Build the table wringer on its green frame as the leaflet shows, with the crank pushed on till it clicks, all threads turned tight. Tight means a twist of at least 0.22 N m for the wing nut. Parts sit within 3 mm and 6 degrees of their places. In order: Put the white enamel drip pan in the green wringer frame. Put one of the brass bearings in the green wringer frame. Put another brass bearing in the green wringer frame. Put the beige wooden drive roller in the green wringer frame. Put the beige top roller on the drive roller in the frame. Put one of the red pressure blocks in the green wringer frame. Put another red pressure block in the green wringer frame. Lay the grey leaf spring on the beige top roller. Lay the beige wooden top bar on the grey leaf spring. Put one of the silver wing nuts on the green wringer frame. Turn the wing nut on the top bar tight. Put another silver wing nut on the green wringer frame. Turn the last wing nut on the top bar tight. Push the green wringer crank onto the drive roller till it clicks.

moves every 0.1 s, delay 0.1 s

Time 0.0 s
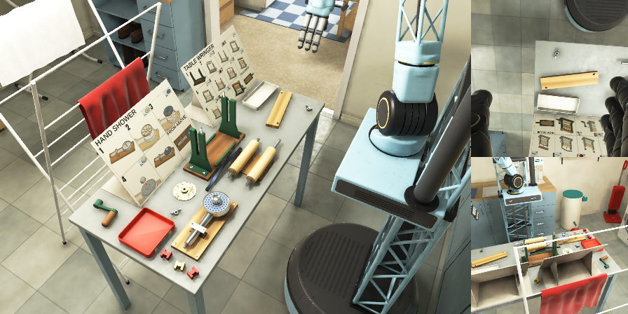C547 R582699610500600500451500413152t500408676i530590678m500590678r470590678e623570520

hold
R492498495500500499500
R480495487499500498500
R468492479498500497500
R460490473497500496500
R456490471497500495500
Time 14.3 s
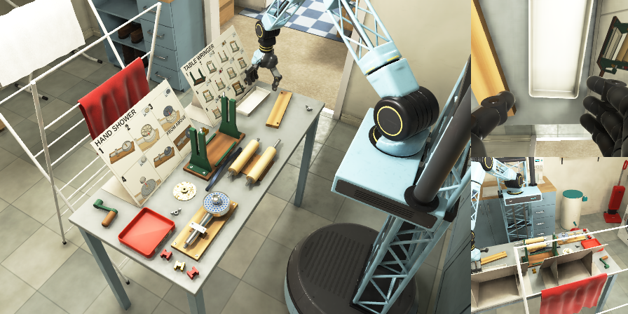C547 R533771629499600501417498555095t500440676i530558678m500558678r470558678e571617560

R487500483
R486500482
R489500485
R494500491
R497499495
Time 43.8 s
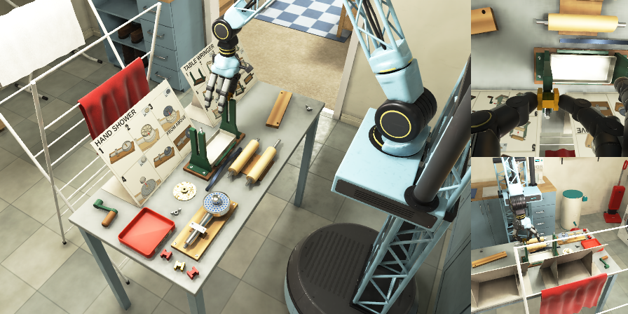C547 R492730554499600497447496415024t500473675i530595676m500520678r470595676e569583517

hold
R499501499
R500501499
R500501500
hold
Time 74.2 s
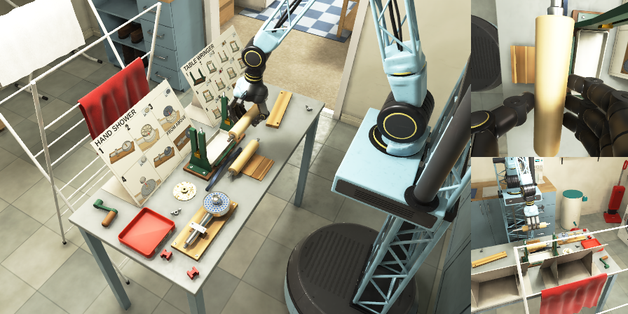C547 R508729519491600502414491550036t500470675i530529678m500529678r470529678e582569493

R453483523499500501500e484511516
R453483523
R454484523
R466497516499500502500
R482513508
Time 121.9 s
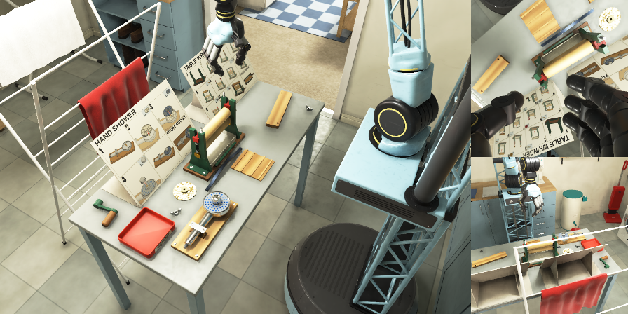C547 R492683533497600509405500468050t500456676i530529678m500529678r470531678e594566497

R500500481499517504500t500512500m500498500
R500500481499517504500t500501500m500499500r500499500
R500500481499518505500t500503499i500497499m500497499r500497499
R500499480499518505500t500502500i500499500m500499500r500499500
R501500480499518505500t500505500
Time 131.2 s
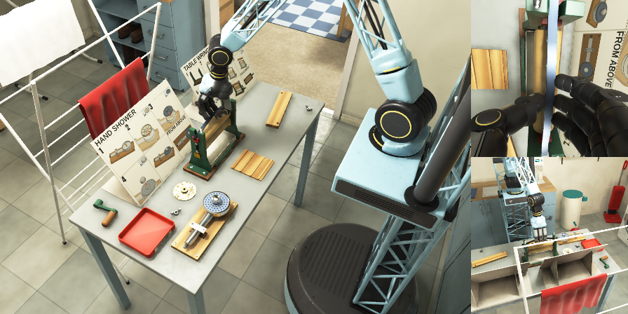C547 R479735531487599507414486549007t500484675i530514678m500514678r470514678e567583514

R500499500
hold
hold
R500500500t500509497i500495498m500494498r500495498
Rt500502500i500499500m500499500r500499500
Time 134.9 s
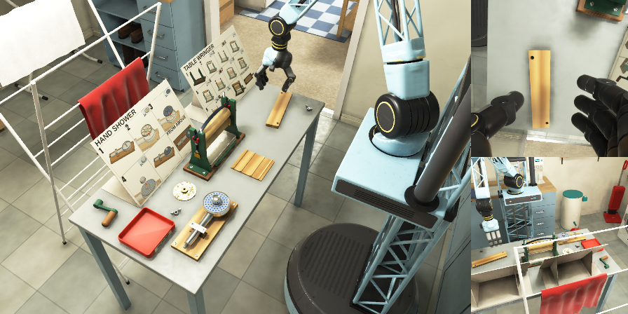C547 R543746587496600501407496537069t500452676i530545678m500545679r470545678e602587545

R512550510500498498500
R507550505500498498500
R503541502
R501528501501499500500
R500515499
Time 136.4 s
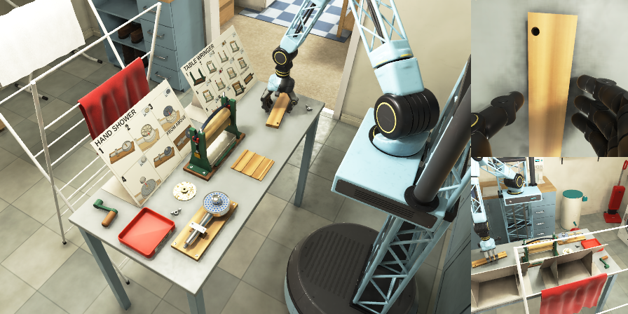C547 R549781597498600500406498534069t500452676i530545678m500545679r470545678e592610564

R501507505
R501504502
hold
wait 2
Rt500504500i500496500m500496500r500496500
Rt500505500i500495500m500495500r500495500
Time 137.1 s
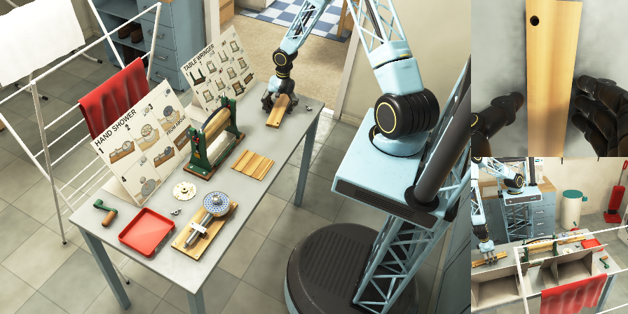C547 R550783598499600500406499534069t500453676i530545678m500545679r470544679e592611565

Ri500495500r500495500
Rt500505500i500495500m500494500r500494500
Rt500505500i500495500m500494500r500494500
Rt500505500i500494500m500494500r500494500
Rt500506499i500494499m500494499r500499499
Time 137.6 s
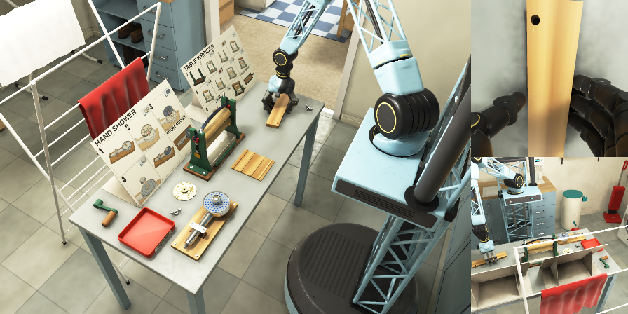C547 R550783598499600500406499534060t500456676i530538679m500539679r470537679e592611565

Ri500494499m500494499
Rt500501500i500499500m500494500
Rt500505499i500497499m500497499r500496499
Rt500515497i500493498m500493498r500491499
Rt500525494i500488497m500489497r500487498
Rt500526493i500488497m500488497r500488498
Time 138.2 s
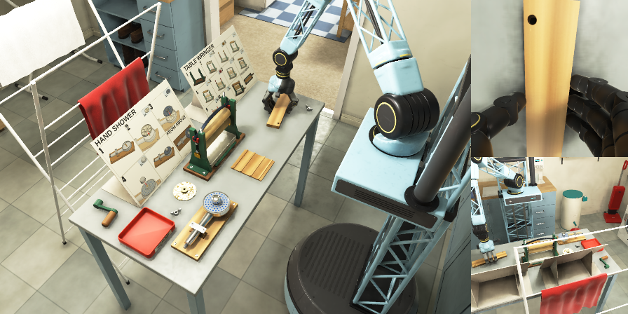C547 R550783598499600500406499534054t500457676i530534678m500534678r470534677e592611565

Rt500526493i500488497
Rm500488497
Rt500525494r500488497
R499501500
R499494500e507497500
R499482500
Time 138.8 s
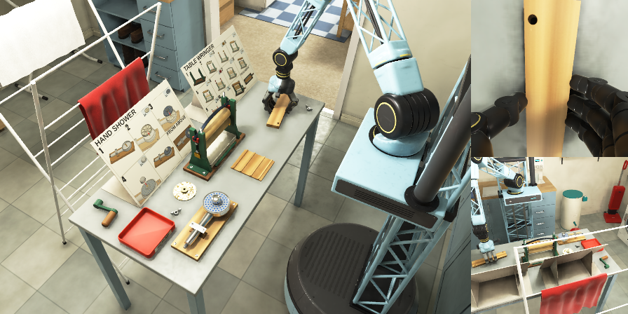C547 R550783598499600500406499534052t500458675i530534678m500534678r470534678e592611565

R500467500500501500500
R500455499
R499449500500502500500
R500447500
R498448497499502500500
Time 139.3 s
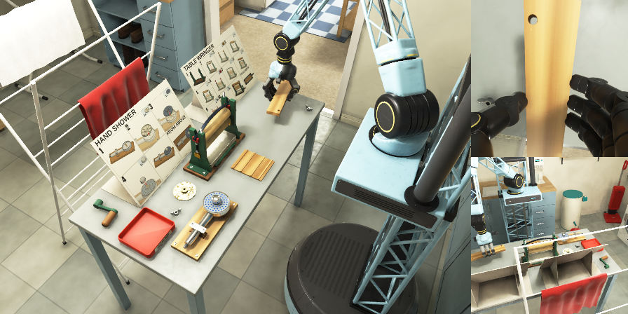C547 R550762598499600501407498536052t500458675i530534678m500534678r470534678e599599557

R493449493499502500500
R486452488500502500500e509475473
R479456481500503500500
R473464474
R467473469499502499500
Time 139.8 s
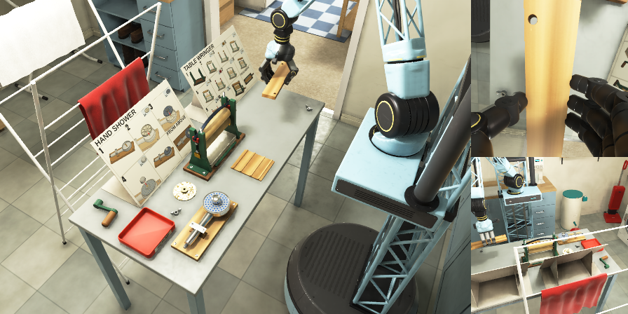C547 R541735590498600501408498540052t500458675i530534678m500534678r470534678e604582539

R464481467499502499500
R463486466500502500500
R463488465500502500500
R463488464499502500500
R463488465e485498487
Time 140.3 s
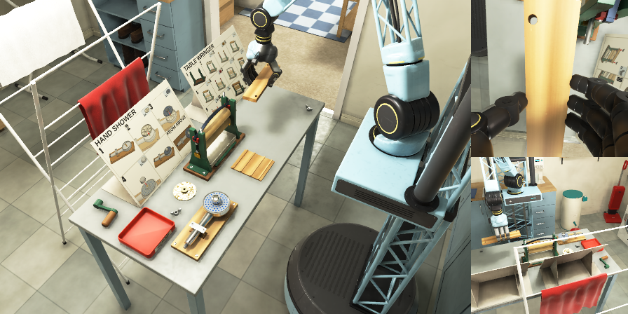C547 R523728573499600501410499543052t500459675i530534678m500534678r470534678e596579530

R463488465500502500500e485498488
R463488464
R462488464500501500500
R463489464500502500500
R463488465500502501500
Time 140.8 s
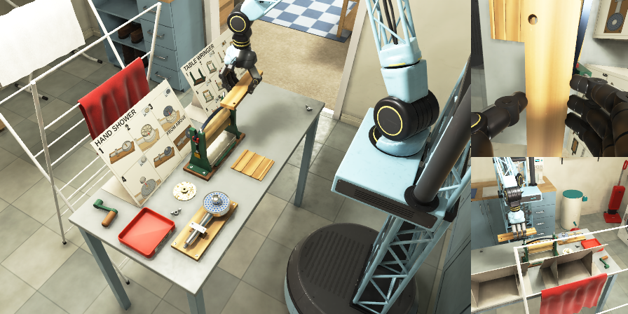C547 R501721552499600501411499546052t500459675i530534678m500534678r470534678e585577521

R463488465499502501500
R463488465
R463489465500501500500
R464489466500502500500e481506491
R472497473e483507496
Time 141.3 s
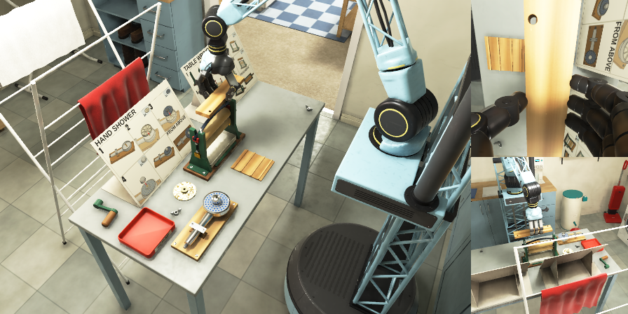C547 R480715532499600501413499549052t500459675i530534678m500534678r470534678e574579515

R485511486e485508501
R495519495500501500500e488508504
R499516499
R501510500500500501500
R501505500
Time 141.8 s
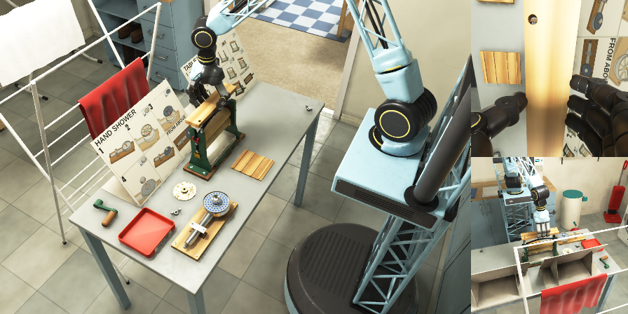C547 R476721528499600501414499551052t500459675i530534678m500534678r470534678e569583516

R501502500i500488498r500487497
R500500500
hold
hold
hold
R501503500
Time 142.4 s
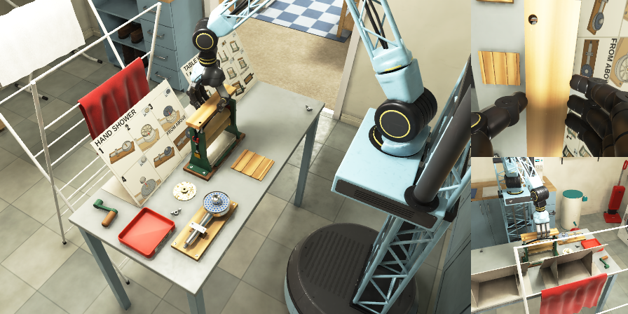C547 R476722529499600501414499550052t500459675i530534678m500534678r470534678e569583516

R502506500501501501500
R501506500
R500504500
R501503500
R501503500
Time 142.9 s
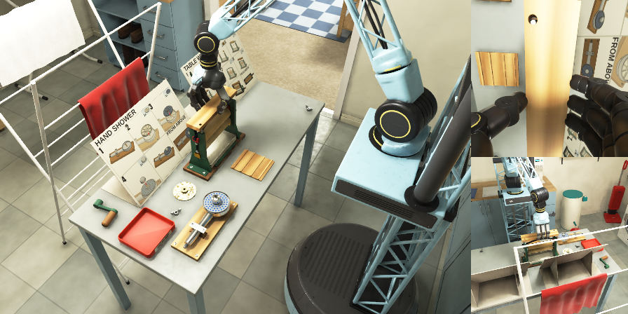C547 R477725529498600501414497551052t500459675i530534678m500534678r470534678e568583516

hold
R500500500
hold
hold
R500505500
R500509500
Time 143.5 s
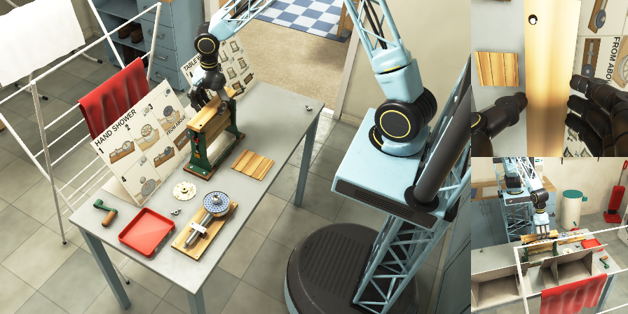C547 R477726529498600502414497551052t500459675i530534678m500534678r470534678e567584516

R500511500
R500509500
R501505500
R500502500
hold
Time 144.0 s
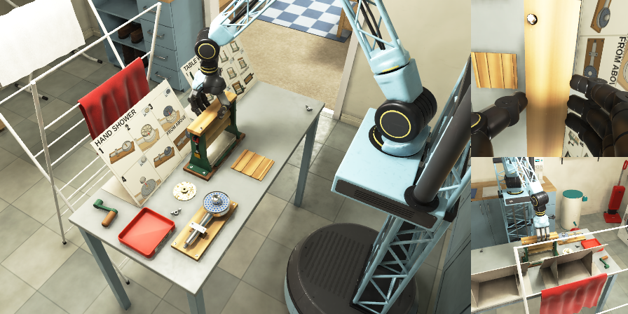C547 R477730529498600501414497551052t500459675i530534678m500534678r470534678e565586517

R500501500
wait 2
Rt500520497i500495499m500491499r500494499
Rt500501504i500512504m500506503r500509503
Rt500477507i500554500m500528505r500548503
Rt500458503i500574489m500548502r500578487
Rt500453497i500567480m500544498r500571481
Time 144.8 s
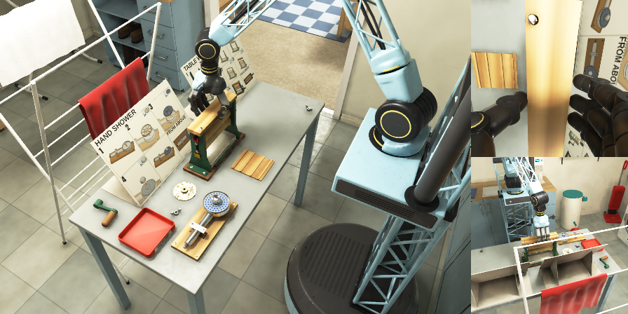C547 R477731529498600502414497551078t500449681i530565683m500550683r470561683e565586517

Rt500466494i500537482r500545477
Rt500484496i500516489m500514496r500521485
Rt500492498i500510492
Rt500495498i500507495
R501494500500499500500t500501499i500507495m500497499
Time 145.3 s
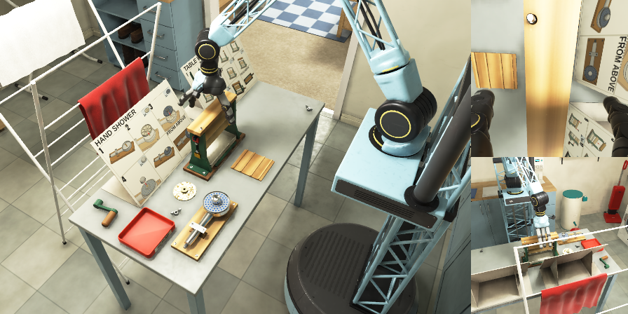C547 R477731529498600502414497551152t500409677i530618662m500589679r470623658e565586517

R501484500500497500500t500507499m500493499
R504475502500494500500t500509499m500490499
R509470506500492500500t500510499m500490499
R517472512500491499500t500509499m500490500
R526481518500490499500t500508500m500490500
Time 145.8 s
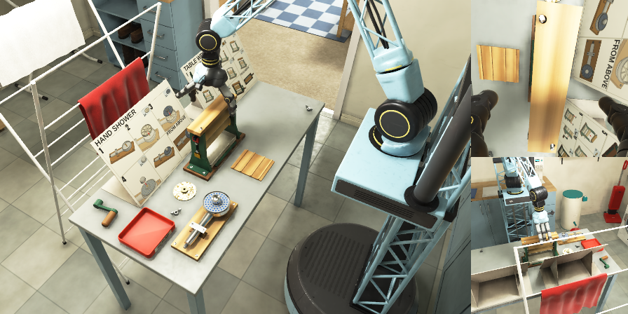C547 R480719530497600502409497542135t500419676i530625657m500577678r470624657e574580516

R532492521499490499500t500507500m500490500
R535500523499492499500t500507500m500489500
R534505523500493500500t500507500m500489500e522495509
R534507523500493500500t500507499m500488500
R535507523500493499500t500508499m500488500
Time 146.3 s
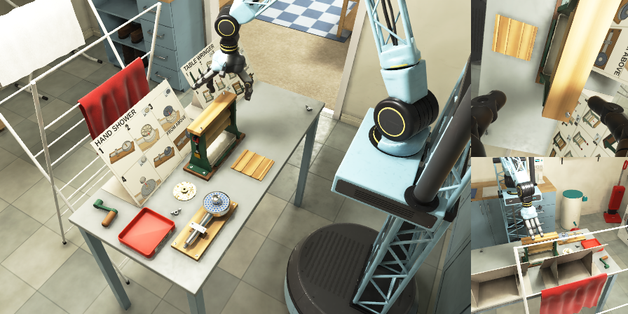C547 R495717541498600501404497528111t500428676i530625657m500563678r470624657e585576518

R534507523500493499500t500508500m500488501
R533507522500493499500t500509500m500489497
R535507523500493499500t500509500m500488491
R535507523500493500500t500510500m500489486
R534507523500493500500t500510500m500490485
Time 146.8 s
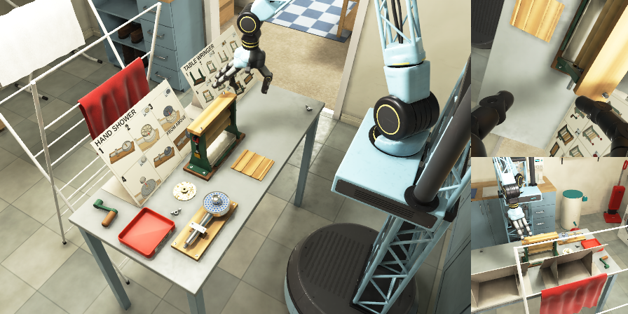C547 R514721553498600501401498514081t500439676i530625657m500544675r470624657e595574521

R534507523500492499500t500510500m500496493
R534507523500492499500t500510495m500497495
R534507523500493499500t500511490e520501509
R535507522500493499500t500511485e520501510
R535507522500493500500t500509488e519501509
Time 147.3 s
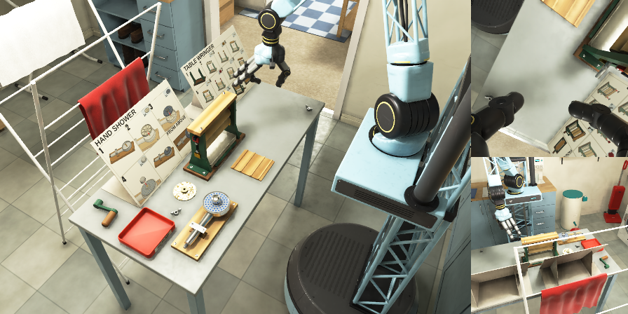C547 R535725567499600500400499498053t500457670i530625657m500534660r470624657e608574527

R534507523501493500500t500507498i500498501m500494498r500498502e518501508
R534507523501493499500t500496504i500499500m500500501r500500499
R534507522500493499500t500498500i500500499m500501501
R534507522500493499500t500501496i500502499m500500501
R534509523500493500500t500507496i500498502m500490496r500500499
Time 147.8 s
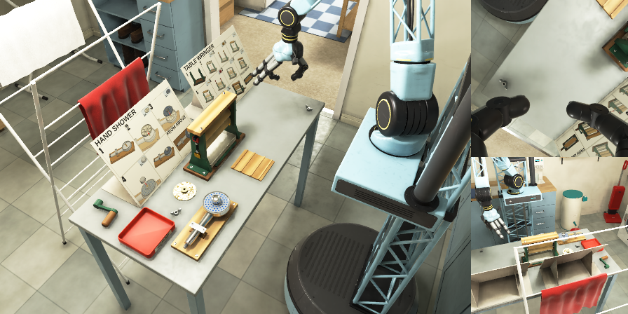C547 R553729579499600500401499484047t500462663i530624657m500533660r470621661e618576532

R533511522500492500500t500500498i500501500m500501500r500503497
R533514522500492499500t500500498r500503497
R531518520500491499500i500501499r500507494
R529522519501491500500
R527525518501491500500
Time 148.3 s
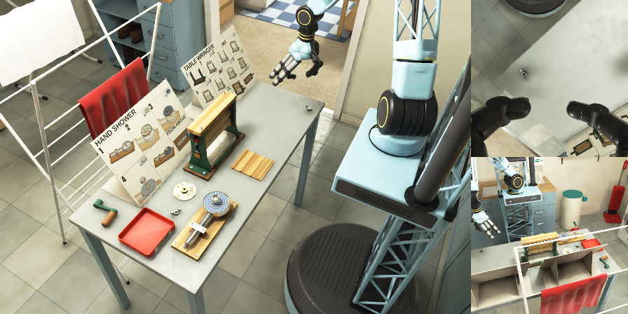C547 R570736590499600500405499470045t500464659i530625657m500532660r470618663e626580538

R524529516500491499500
R520533513500491499500e510521525
R517535511501491500500
R513537508501491500500
R509539506501491500500
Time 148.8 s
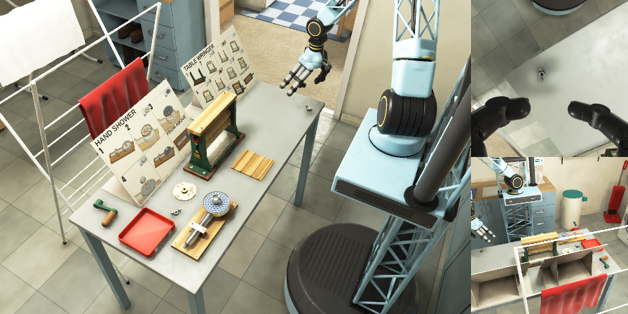C547 R582753598499600500411499454046t500464658i530624657m500533660r470624658e632590551

R505540504500492500500
R504538502500492499500
R502532501501494499500
R500523500501496500500
R500513499501497500500
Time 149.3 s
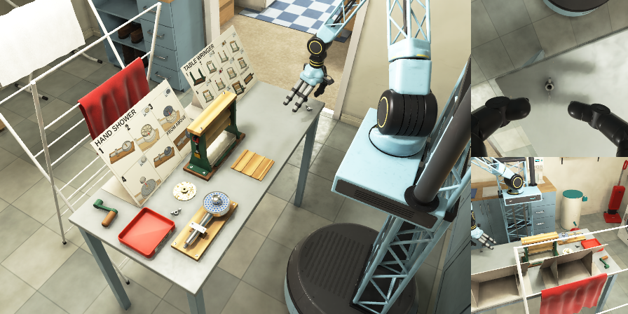C547 R585774601500600499419500441046t500464658i530624657m500533660r470624658e628605565

R501506499
hold
R500500500
hold
R499500500
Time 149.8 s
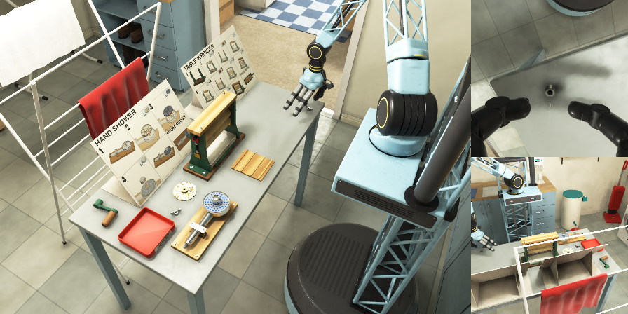C547 R585777600500600500421500439046t500464658i530624657m500533660r470624658e627606566

hold
hold
R499508499m500498500
R499516499t500504500m500495500
R499516499t500507500
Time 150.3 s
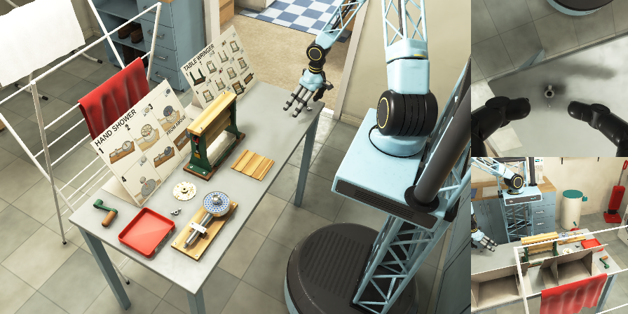C547 R585780600500600500421500439043t500465658i530624657m500532660r470624658e625608568

R500512499t500508500m500495500
R500510500m500495500
R500511500500500501500t500501500m500499500
R500510500t500500499i500498502m500497499r500499500
R500508500t500499500i500501500m500499500r500501499
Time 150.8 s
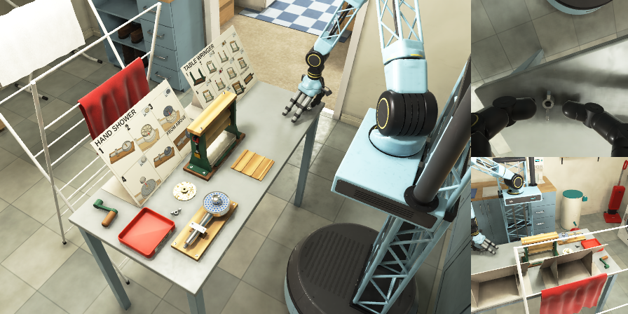C547 R585786600500600500421499439031t500472658i530624657m500526660r470624658e623611571

R499505500t500499500m500500501
R500503500t500501499i500499501m500497499r500502498
Rt500501500i500499500m500499500r500503497
Rm500498499
Rt500503499i500499501m500497499r500500499
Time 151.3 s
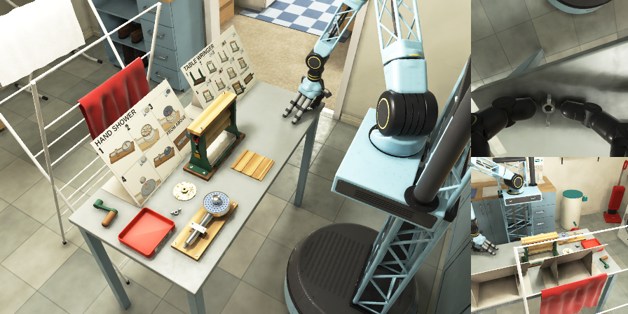C547 R585788600499600500421499439029t500472658i530621661m500524659r470621660e622613572

Rt500503499i500497502m500496499r500497503
Rt500503499i500495504m500496499r500495504
Rt500503499i500494505m500497499r500495504
R500501500i500492506m500497500r500494505
Rt500502500m500498500r500494505
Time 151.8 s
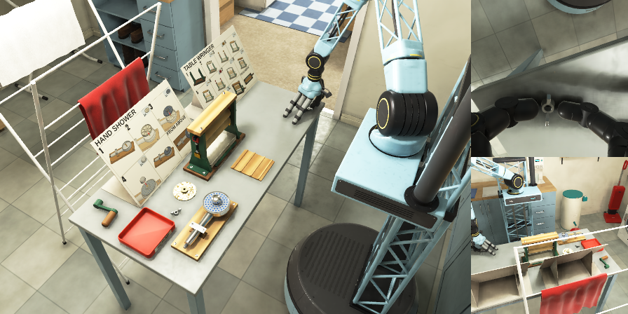C547 R585788600499600500421499439021t500475657i530618663m500520658r470618663e623613572

Rt500502500i500494504m500498500
Rt500503500i500494504m500498500
Ri500493505m500498500
Rt500503500i500492505m500498500r500496503
Ri500492505m500498500
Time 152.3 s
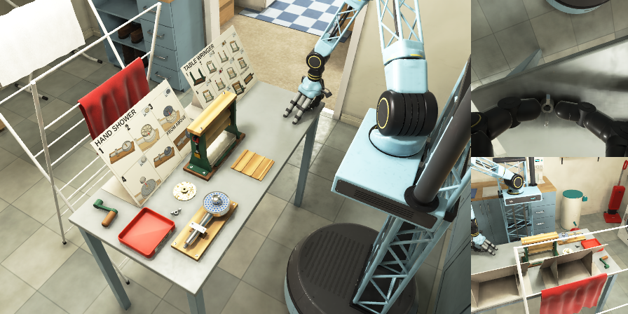C547 R584788600498600499421498439015t500478657i530615665m500517658r470615665e624614572

Rt500503500m500498500r500496503
Ri500492505m500498500r500496503
Rt500503499i500492505m500497499
Ri500492505
Ri500492505
Rm500497499
Ri500492505
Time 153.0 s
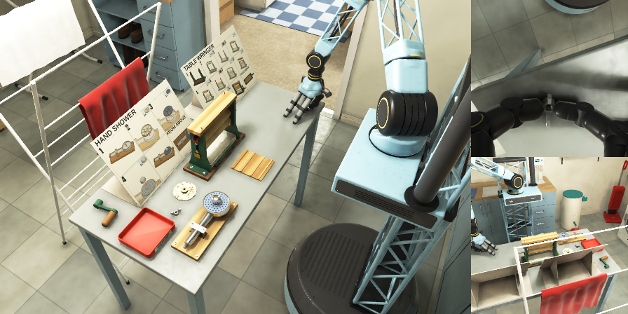C547 R584788600498600498421497439011t500481657i530612667m500515658r470614666e625614572

hold
R501501501t500503499
R501497501
R501491501i500492505m500497499
R500487500i500492505
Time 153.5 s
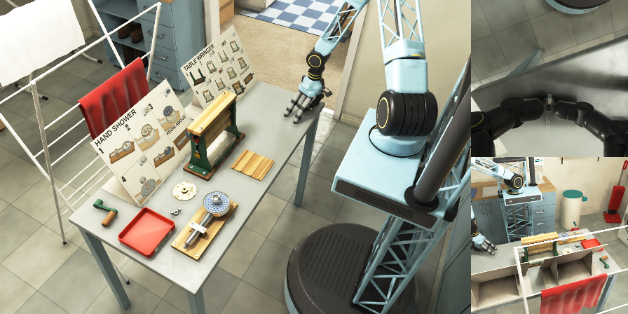C547 R585787600498600499421498439010t500481657i530608669m500515659r470612668e625613572

R500484500i500494503m500496499
R500477500501500499500i500495502
R500469500e513480485
R498458499
R496452499
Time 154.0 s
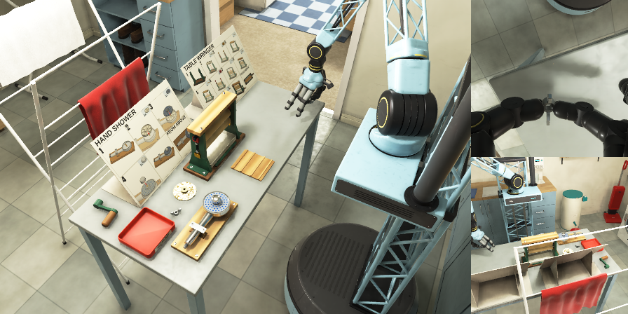C547 R585774600500600500421500439010t500481657i530599674m500515659r470611668e627605566

R488451495499501500500
R478455490499502500500
R468463485499503500500
R460470482499504500500
R456474481500504500500
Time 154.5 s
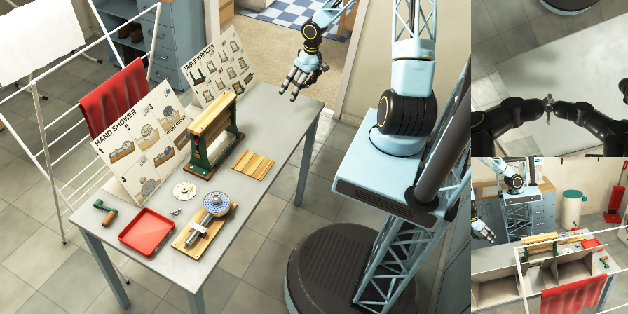C547 R574750595500600500419500442010t500481657i530599674m500515659r470611668e629590552

R455477481500503500500
R455477480499503500500
R456477480499504500500e483493489
R456477480499504500500
R455478480500503500500
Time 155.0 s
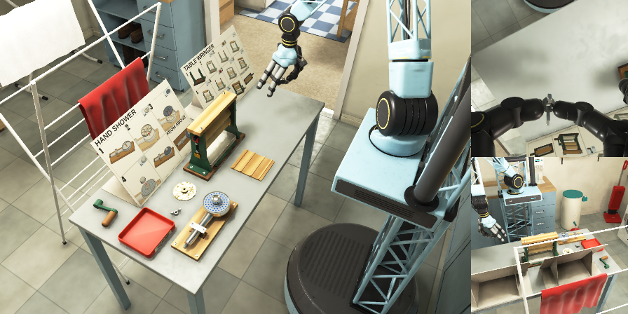C547 R547736583500600500414500448010t500481657i530599674m500515659r470611668e615583542

R455478480500503500500
R456477480500503500500
R456477480499504501500
R456478480499504501500
R455477480500503500500
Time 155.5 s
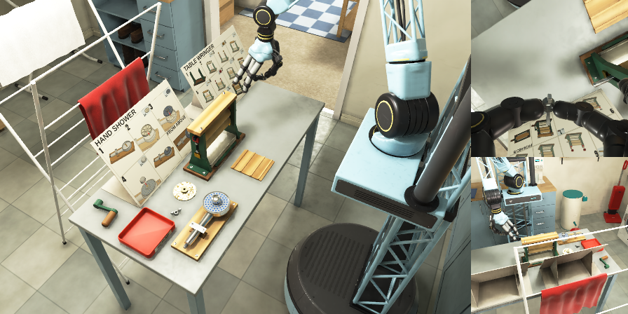C547 R525725573500600500411500454010t500481657i530599674m500515659r470611668e606581537

R455477480500503500500
R455477480500504500500
R456478481500504500500e481503496
R456478480500503501500
R458483481500503501500t500503500m500495498
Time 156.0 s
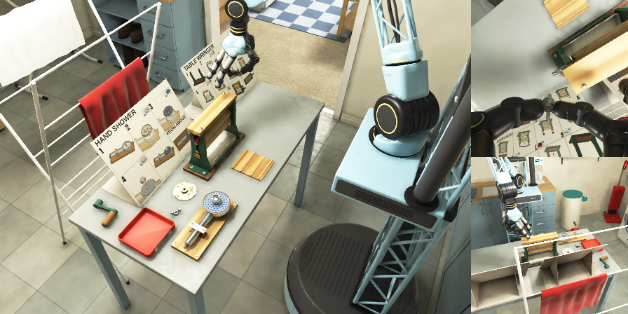C547 R501712562500600500408500460010t500481657i530599674m500515659r470611668e594581532

R466505485500504500500
R478528490500504500500
R490535496500503500500
R498529499500502501500
R501521500
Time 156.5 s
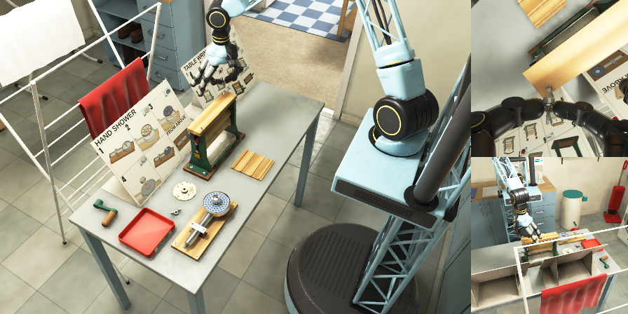C547 R488720557501600500406501466010t500481658i530600674m500514659r470611668e582587534

R501515501
R501508500
R500504499
hold
hold
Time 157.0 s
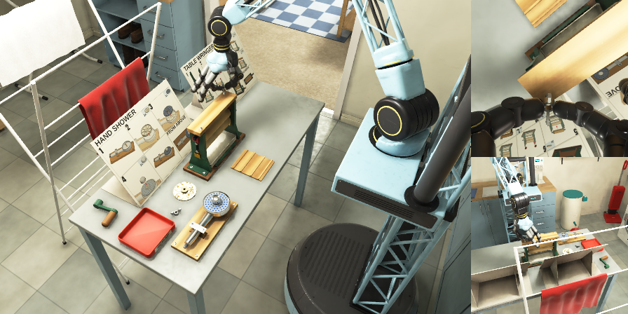C547 R488726557500600500406500466010t500481658i530600674m500514659r470611668e579589536

hold
hold
R501504500
R501509500
R501509500
R500506501
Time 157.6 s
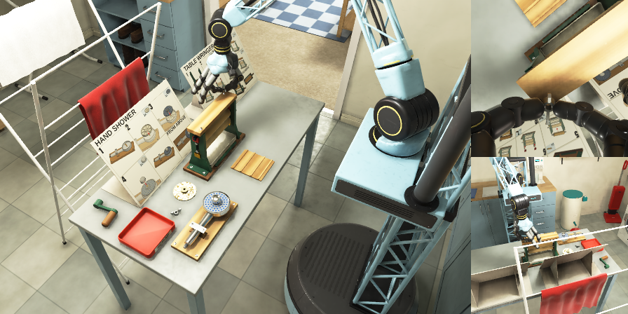C547 R488729557500600500406500466010t500481658i530600674m500514659r470611668e579590537

hold
hold
R501502501499521500500
R501502501499541500500e492495488
R500502501500548500500
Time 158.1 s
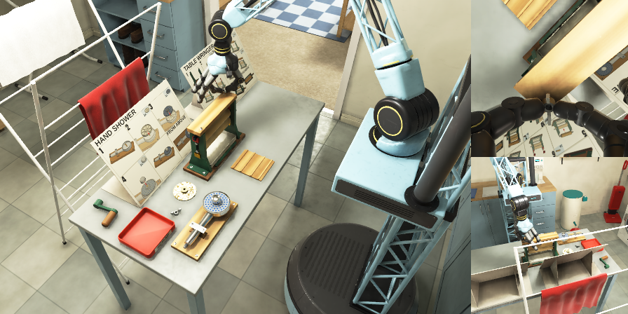C547 R488729557500600499400500495010t500482658i530600674m500515659r470611668e577589535

R501501501500549500500
R501501501500549499500
R501502501500549499500e489496483
R501502501501549500500
R502502501501549500500
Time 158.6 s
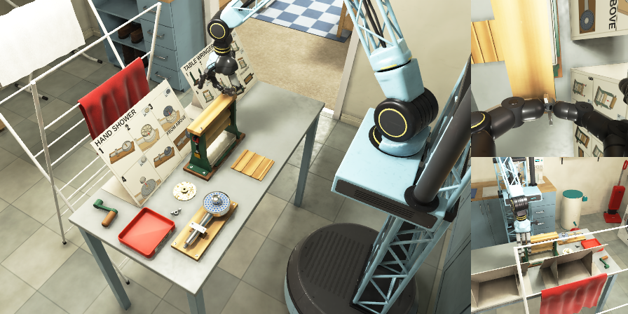C547 R488730557500600500436500577010t500481658i530600674m500515659r470611668e571586525

R501502500500549500500
R501502500500545500500
R501501500501528500500
hold
R500502501500502500500
